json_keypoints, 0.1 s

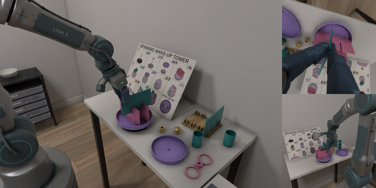R 432 -11 954, 34 1 -94, -1 100 1, 3. Base. Camera 98 -618 1370, 49 72 -49, 82 -57 -2
{"arm": {"points": [391.5, -12.1, 1066.9, 432.0, -22.3, 953.8, 431.8, 0.7, 953.9]}, "base": [0.0, 0.0, 0.000]}

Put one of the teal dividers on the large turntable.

{"arm": {"points": [391.6, -12.5, 1050.6, 432.4, -21.2, 937.6, 432.1, -1.2, 937.8]}, "base": [0.1, 0.1, 0.000]}
